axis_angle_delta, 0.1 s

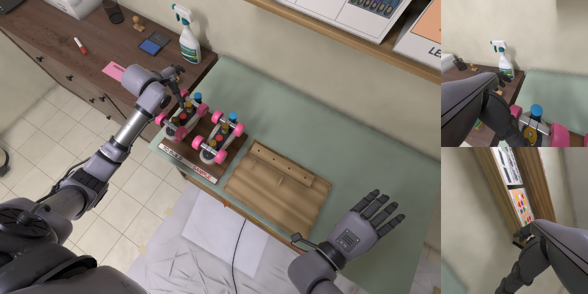R 444 -255 299, 75 -49 -44, 58 16 80, 96, tips 15 -12 123, 26 105 124, 5 106 125, -16 106 122, -40 102 103. L 537 409 201, 22 -37 -90, -77 -63 8, 96, tips 15 33 110, 28 -126 110, 5 -127 111, -18 -127 107, -44 -121 87. Base. Head 33 69. Camera 207 30 869, 30 20 -93, 54 -84 0

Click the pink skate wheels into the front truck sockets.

right position: 0.0 0.0 0.0; rotation: 0.50 -0.12 0.86 0.1; thumb: 0.0 0.0 0.0; middle: 0.0 0.0 0.0; ring: 0.0 0.0 0.0
left position: 0.0 -1.0 0.2; rotation: 0.39 0.30 0.87 13.2; thumb: -0.1 0.1 0.0; index: 0.0 0.0 0.0; middle: 0.0 0.0 0.0; ring: 0.0 0.0 0.0; little: 0.0 -0.1 0.0
head: -0.2 -0.1
